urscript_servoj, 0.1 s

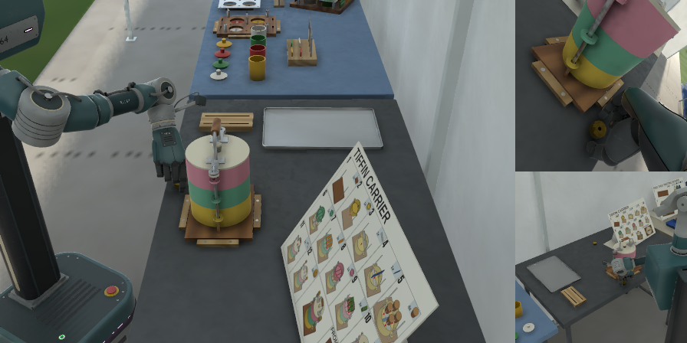R joints 63 0 -100 82 35 -101 129, 488 102 19, 0 0 -100, 75 -66 1, 26, tips 15 18 124, 15 75 125, 6 43 74, -10 41 66, -22 39 60. Torso joints 773. Base. Camera 1269 -787 867, -43 69 -58, 85 52 -1
servoj([1.0972, 0.0083, -1.7499, 1.4297, 0.6049, -1.7576, 2.2450])
rq_move(186)
set_thumb([0.015, 0.018, 0.124])
set_index([0.015, 0.075, 0.125])
set_middle([0.006, 0.043, 0.074])
set_ring([-0.010, 0.041, 0.066])
set_little([-0.022, 0.039, 0.060])
set_torso([0.773])
set_base([0.000, 0.000, 0.0000])

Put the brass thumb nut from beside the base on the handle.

servoj([1.0975, 0.0086, -1.7496, 1.4307, 0.6048, -1.7579, 2.2455])
rq_move(200)
set_thumb([0.015, 0.022, 0.124])
set_index([0.015, 0.071, 0.125])
set_middle([0.006, 0.044, 0.074])
set_ring([-0.010, 0.040, 0.066])
set_little([-0.021, 0.040, 0.060])
